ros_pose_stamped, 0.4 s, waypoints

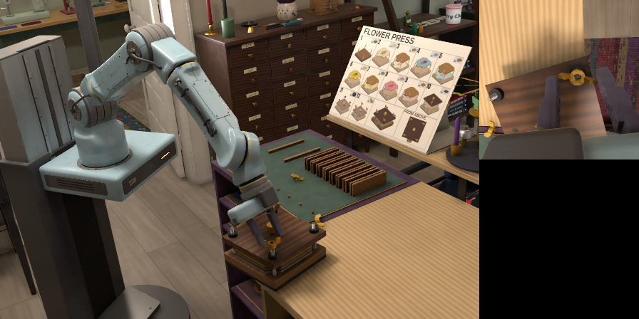R 722 -268 129, 47 -20 -86, -48 -87 -6, 37. Base. Camera 1143 -1207 788, -42 80 -42, 90 42 -10
pose: {position: {x: 0.7223, y: -0.2681, z: 0.1286}, orientation: {x: 0.931, y: -0.247, z: 0.265, w: 0.039}}
gripper: {position: 0.0371}
base: {forward: 0.0000, left: 0.0000, turn_left: 0.000}

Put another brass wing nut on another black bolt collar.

pose: {position: {x: 0.7217, y: -0.2669, z: 0.1254}, orientation: {x: 0.931, y: -0.247, z: 0.266, w: 0.039}}
gripper: {position: 0.0276}
base: {forward: 0.0001, left: 0.0001, turn_left: 0.000}
